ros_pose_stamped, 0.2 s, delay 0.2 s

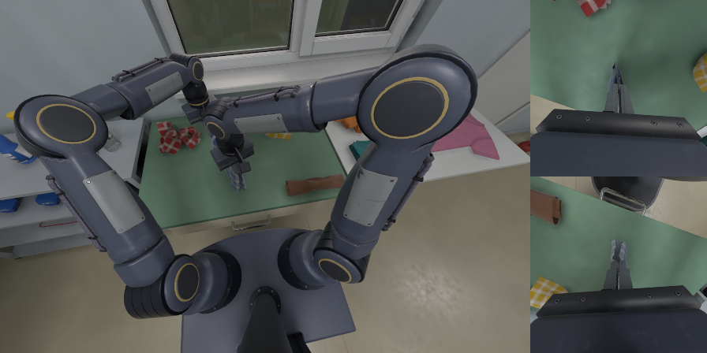R 359 25 936, 4 2 -100, -39 92 0, 2. L 547 106 937, -5 -2 -100, 39 -92 0, 3. Base. Head -10 60. Camera 38 -11 1432, 49 -9 -87, -18 -98 0
right_pose: {position: {x: 0.3593, y: 0.0248, z: 0.9363}, orientation: {x: -0.198, y: 0.980, z: 0.004, w: 0.024}}
right_gripper: {position: 0.0024}
left_pose: {position: {x: 0.5469, y: 0.1063, z: 0.9369}, orientation: {x: 0.980, y: 0.199, z: -0.028, w: 0.005}}
left_gripper: {position: 0.0028}
base: {forward: 0.0000, left: 0.0000, turn_left: 0.000}
head: {pan: -0.178, tilt: 1.051}

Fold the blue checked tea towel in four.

right_pose: {position: {x: 0.3591, y: 0.0248, z: 0.9362}, orientation: {x: -0.199, y: 0.980, z: 0.004, w: 0.023}}
right_gripper: {position: 0.0000}
left_pose: {position: {x: 0.5470, y: 0.1063, z: 0.9366}, orientation: {x: 0.980, y: 0.199, z: -0.028, w: 0.005}}
left_gripper: {position: 0.0007}
base: {forward: 0.0000, left: -0.0001, turn_left: 0.000}
